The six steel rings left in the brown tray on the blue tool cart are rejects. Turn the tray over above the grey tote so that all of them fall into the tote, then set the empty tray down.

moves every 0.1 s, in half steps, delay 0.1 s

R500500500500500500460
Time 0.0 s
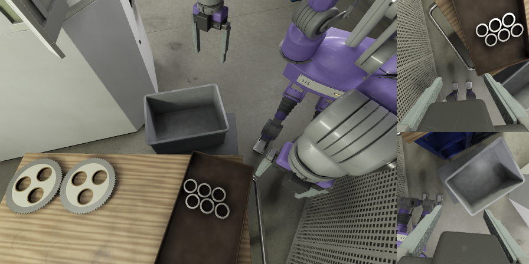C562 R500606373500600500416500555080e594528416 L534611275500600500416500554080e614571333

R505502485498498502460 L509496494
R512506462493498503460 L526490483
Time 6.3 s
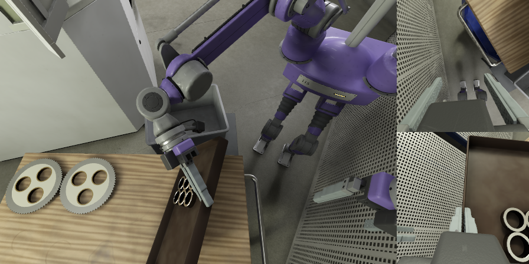C562 R493611265546540420452587516004e545568379 L558603259500600500416500554080e629558331

R479460510494500491500
hold
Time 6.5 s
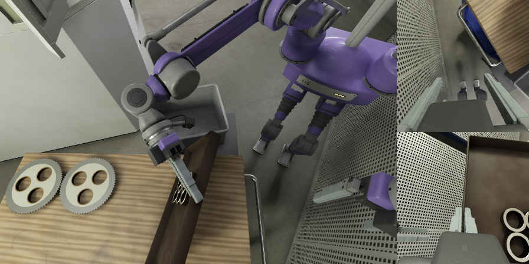C562 R489606266549533419460591514004e541573379 L558603259500600500416500554080e629558331

hold
hold
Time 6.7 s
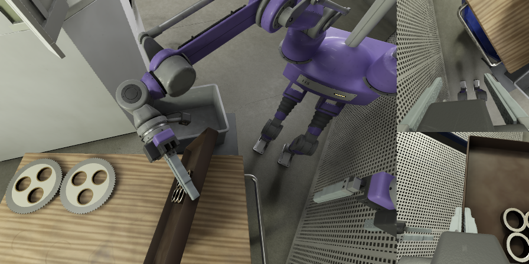C562 R488604267549532419462592513004e540574379 L558603259500600500416500554080e629558331

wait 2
R502494500
hold
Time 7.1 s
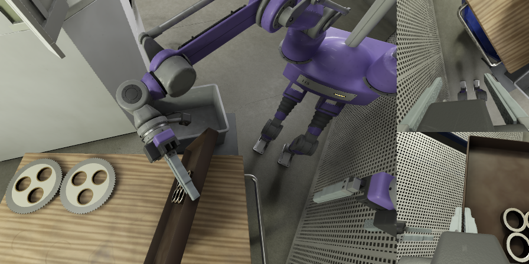C562 R488604266549532419462592512004e540574379 L558603259500600500416500554080e629558331

hold
hold
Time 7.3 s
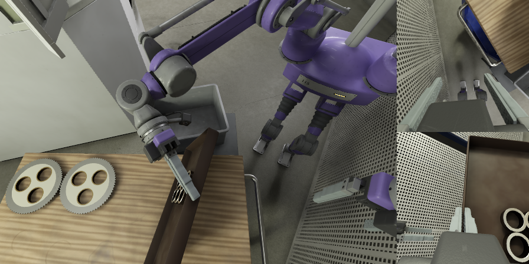C562 R488604266549532419462592512004e540574379 L558603259500600500416500554080e629558331

R500488520500504502500
R500480541500510500500
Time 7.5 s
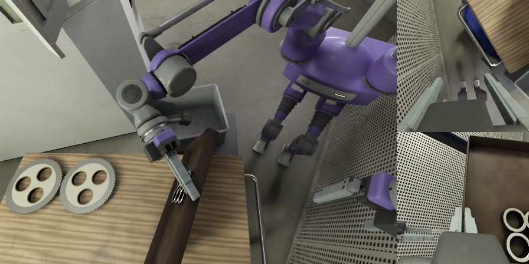C562 R488604267549532419462592512004e540574379 L558603259500600500416500554080e629558331

R499470565498516498500
R497464581498518498500
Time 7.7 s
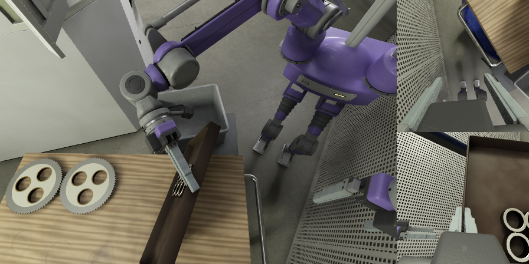C562 R488602272545531416464592514004e543567382 L558603259500600500416500554080e629558331

R495462593498518498500
R493462599497520495500
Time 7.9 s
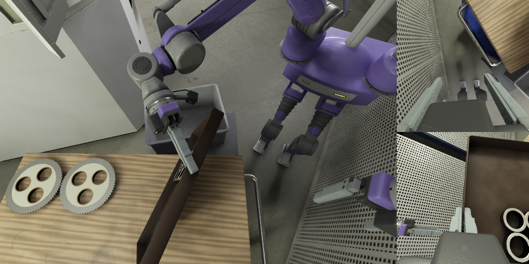C562 R487598281540530413466593516004e547558388 L558603259500600500416500554080e629558331

R493466603496522497500
R492472605496522497500
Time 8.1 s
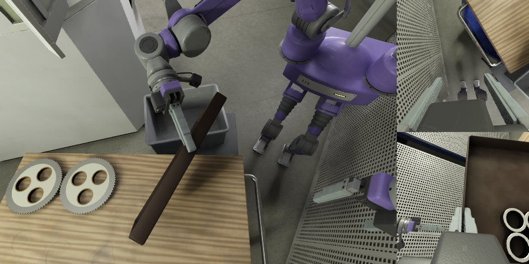C562 R487594292533527410470594517004e553549394 L558603259500600500416500554080e629558331

R492480605498522498500
R492488607498522498500
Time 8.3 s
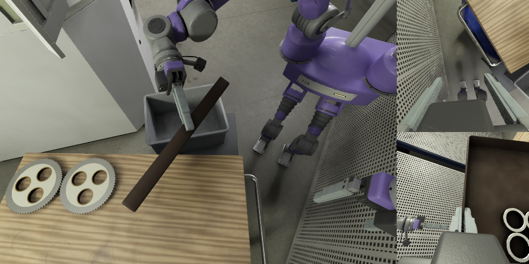C562 R486592303525526407473594519004e558543400 L558603259500600500416500554080e629558331

R490498606496522499500
R488510604496520499500
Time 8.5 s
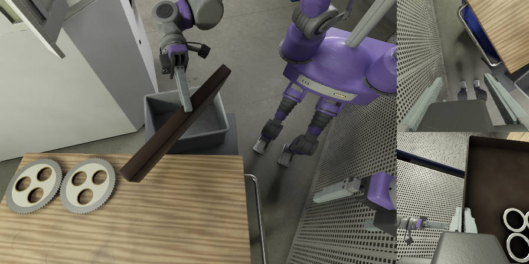C562 R485591315517525405475595521004e564538405 L558603259500600500416500554080e629558331

R487526601496520497500
R486540597496520497500
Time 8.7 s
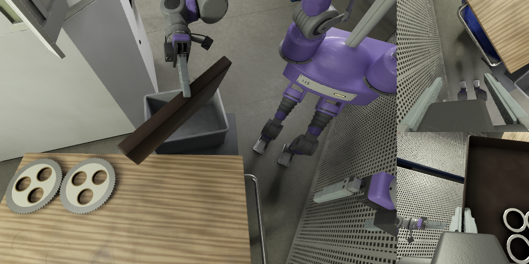C562 R484593326510524403478595521004e567536408 L558603259500600500416500554080e629558331

R485554589496516497500
R485564581496514497500
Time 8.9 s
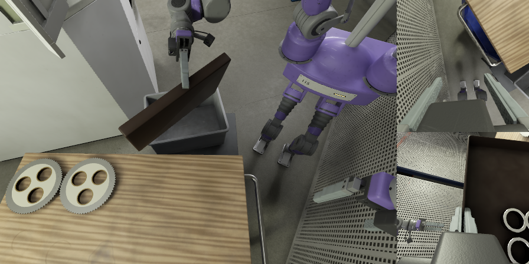C562 R482598336503522403481596521004e568535410 L558603259500600500416500554080e629558331

R485574572495514497500
R484580566493512494500
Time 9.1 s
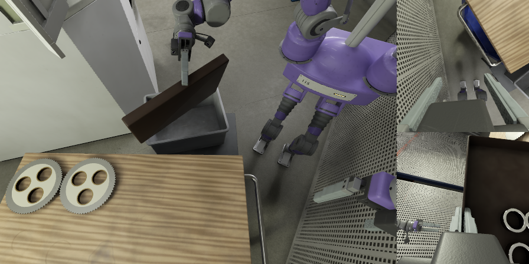C562 R481606344498520402484597520004e565536412 L558603259500600500416500554080e629558331

R485584560491510494500
R484586558491508494500
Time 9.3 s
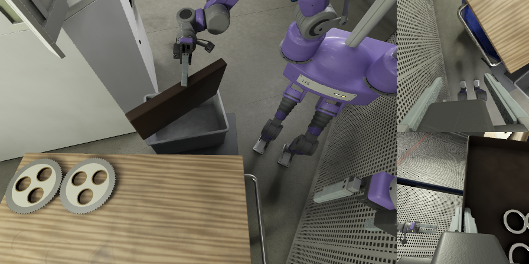C562 R479615351494517402487598517004e559539413 L558603259500600500416500554080e629558331

R482584557488506491500
R479578559484506488500
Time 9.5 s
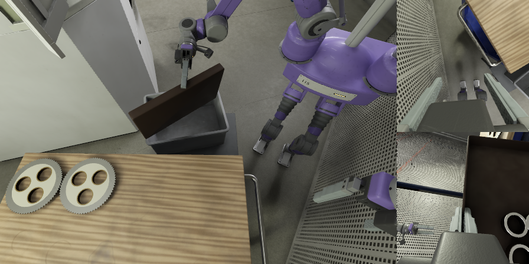C562 R477625357492513401490599513004e550544414 L558603259500600500416500554080e629558331

R475560562479506485500
R471538561473504482500
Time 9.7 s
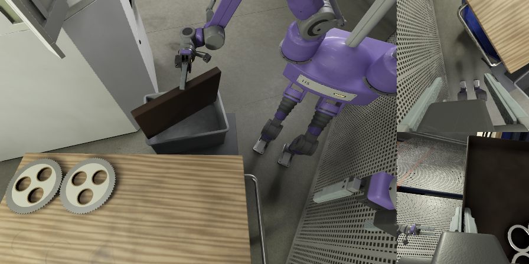C562 R475633364490506401495600506004e540553417 L558603259500600500416500554080e629558331

R467518558471500482500
R466502554469500481500
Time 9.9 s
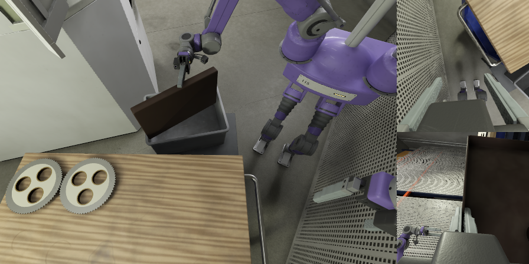C562 R471637371489496401502600496004e532561420 L558603259500600500416500554080e629558331

R467504552468500479500
R466510554468500479500
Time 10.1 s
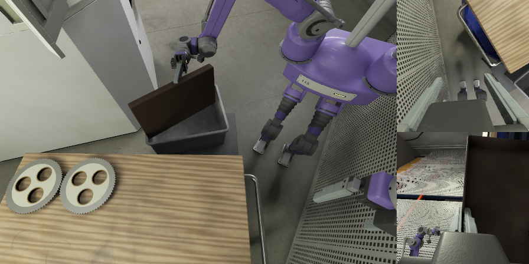C562 R468637376488486402509598485004e527568424 L558603259500600500416500554080e629558331

R466512554468500479500
R468510553468500479500
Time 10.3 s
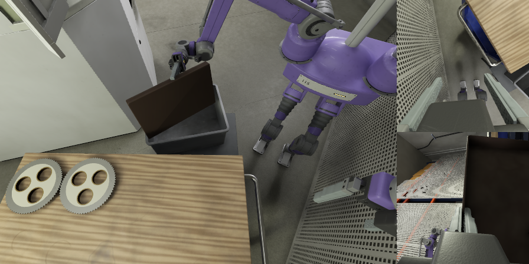C562 R464639382487475404516595473004e522576427 L558603259500600500416500554080e629558331

R469510549466500478500
R472512545467502481500
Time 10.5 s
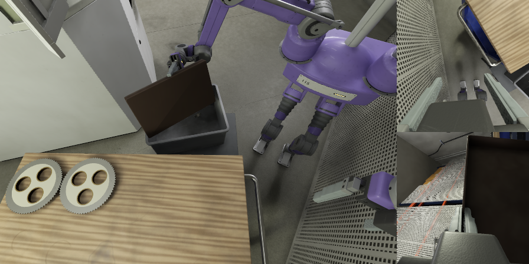C562 R461640388485465408524590462004e519584430 L558603259500600500416500554080e629558331

R475514540471502484500
R481512531474500486500
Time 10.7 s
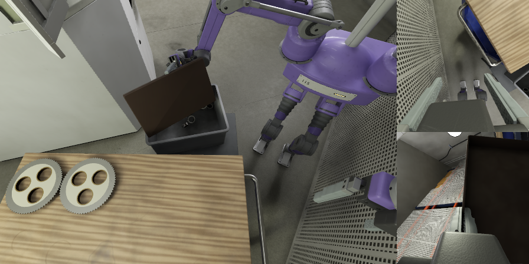C562 R458642393482456412529583452004e517591432 L558603259500600500416500554080e629558331

R490506518486500491500
R497500505
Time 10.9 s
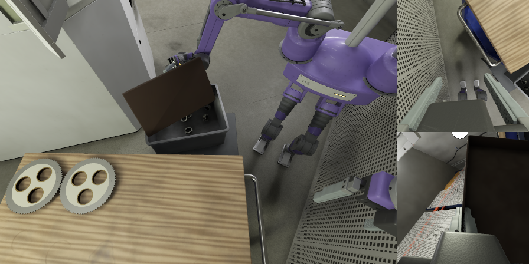C562 R456644396480450416533577446004e516597433 L558603259500600500416500554080e629558331

hold
R500496498496500499500
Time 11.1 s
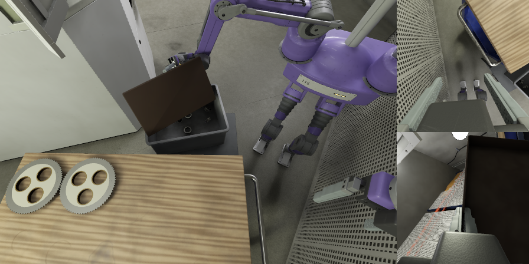C562 R456644396479451416534577446004e516598433 L558603259500600500416500554080e629558331

hold
hold
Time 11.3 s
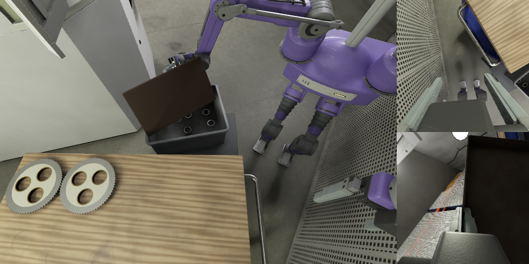C562 R456644396479450416534577446004e516598433 L558603259500600500416500554080e629558331

R507474485503498505500
R517450469511496508500
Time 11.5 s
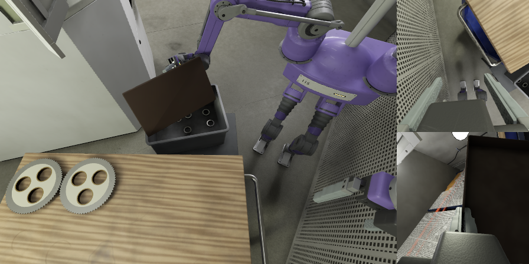C562 R456643396479450416534577446004e516598433 L558603259500600500416500554080e629558331

R524430452516496512500
R531418441519494514500
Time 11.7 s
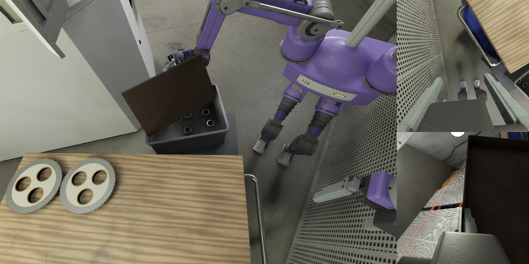C562 R458637392483455412531582452004e517591431 L558603259500600500416500554080e629558331

R534412436521492517500
R534414436521492517500
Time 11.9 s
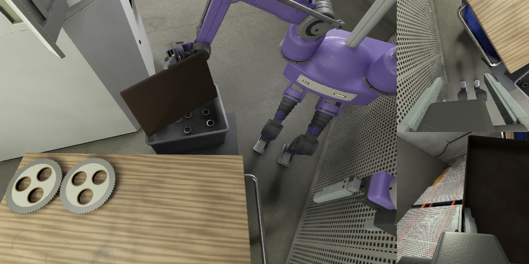C562 R461628385487463408527588460004e521580428 L558603259500600500416500554080e629558331

R534418434521492517500
R535420432521492519500
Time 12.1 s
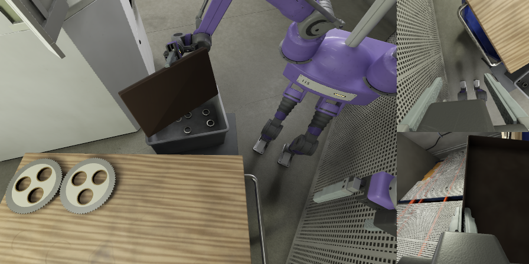C562 R465619378492471405523593470004e527568425 L558603259500600500416500554080e629558331

R536424428521492519500
R538430426523492519500
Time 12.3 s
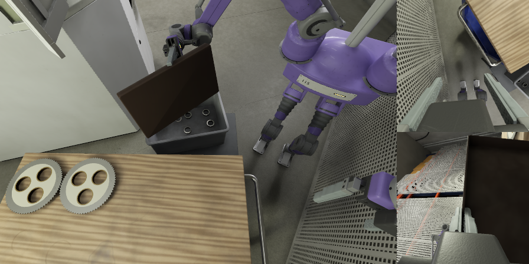C562 R468611370497479402516596479004e534558421 L558603259500600500416500554080e629558331

R541440421524490521500
R540452416524488523500
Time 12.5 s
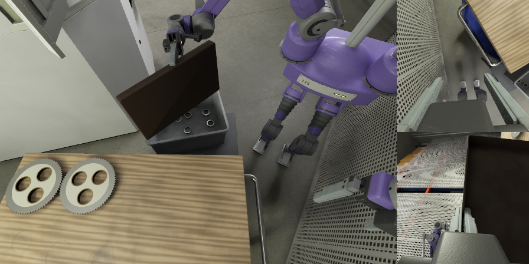C562 R472604362501489401510599489004e543549418 L558603259500600500416500554080e629558331

R539466410524488523500
R540480408524488523500
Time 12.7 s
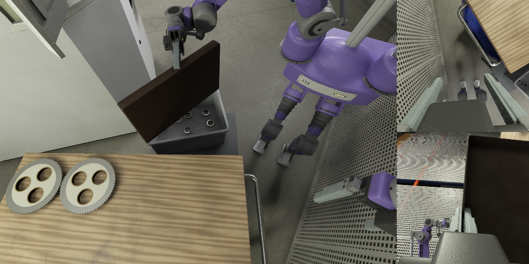C562 R477600353507499400501600499004e552543415 L558603259500600500416500554080e629558331

R542492409524488523500
R539500410523488525500
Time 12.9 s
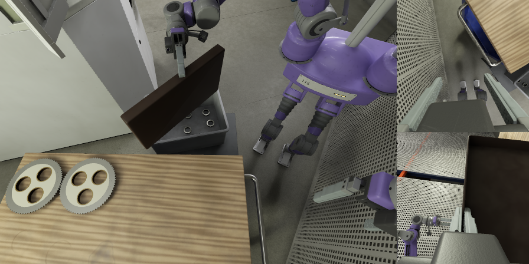C562 R481598342511510401492599509004e558539412 L558603259500600500416500554080e629558331

R539508410521488527500
R539516412521486527500
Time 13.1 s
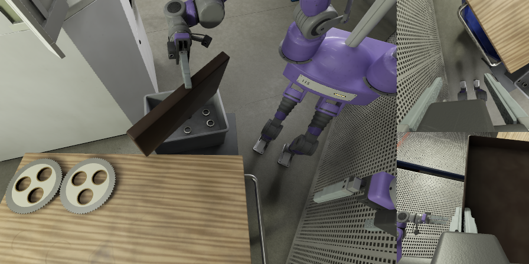C562 R485599333514520403481597518004e563537410 L558603259500600500416500554080e629558331

R539522414521486527500
R539526414523488527500
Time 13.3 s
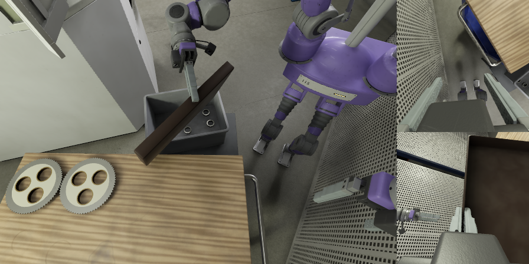C562 R490601323517530406471593524004e566536408 L558603259500600500416500554080e629558331

R538530416520488529500
R538532418520486529500
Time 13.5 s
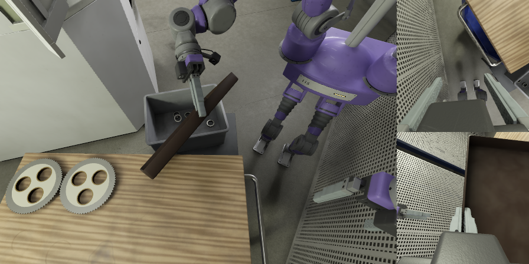C562 R494605314517540410460587530004e568536406 L558603259500600500416500554080e629558331

R535536420520488529500
R535538422520488531500
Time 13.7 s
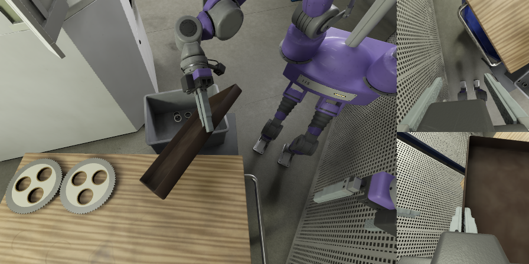C562 R498609305517548414450579534004e569536403 L558603259500600500416500554080e629558331

R536540424518488532500
R536542426518488532500
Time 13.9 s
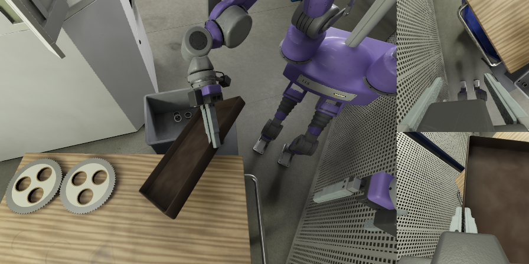C562 R501613296515556419440570538004e570537401 L558603259500600500416500554080e629558331

R534544427518488532500
R531544429516488532500
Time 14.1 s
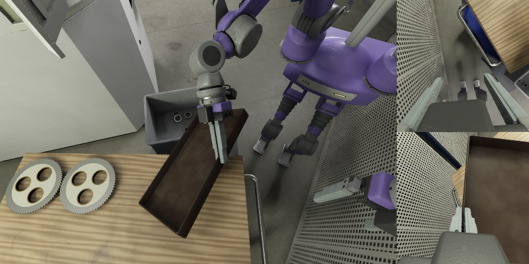C562 R505618288511563423430560539004e571538398 L558603259500600500416500554080e629558331

R531546431515488534500
R532548433515488536500
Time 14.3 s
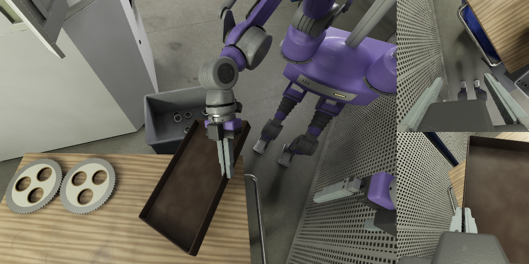C562 R508623280507569428422549539004e571539394 L558603259500600500416500554080e629558331

R532550435515488536500
R530552437515488536500
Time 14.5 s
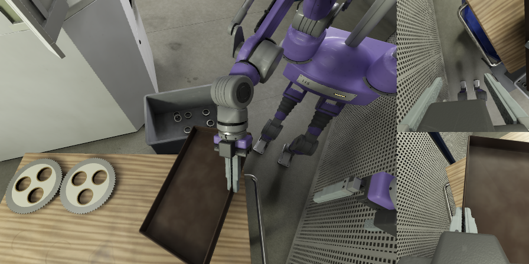C562 R512629273501573432415537538004e571541390 L558603259500600500416500554080e629558331

R527556438513490535500
R526560442511490535500
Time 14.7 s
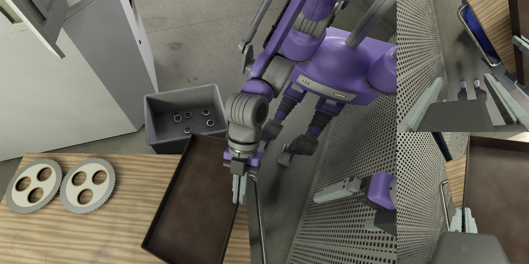C562 R515635266495577436410523536004e571544385 L558603259500600500416500554080e629558331

R524562452510492531500
R518560465509494526500
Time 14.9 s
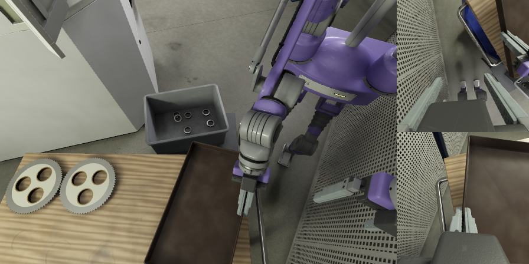C562 R518642260488578439406511533004e571547380 L558603259500600500416500554080e629558331

R510552482505496517500
R503542495502498509500
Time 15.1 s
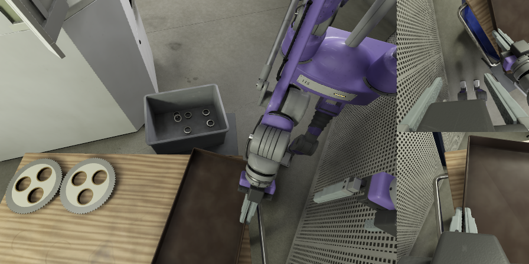C562 R519649256483579441405503532004e571551375 L558603259500600500416500554080e629558331

R498528502
R499518504
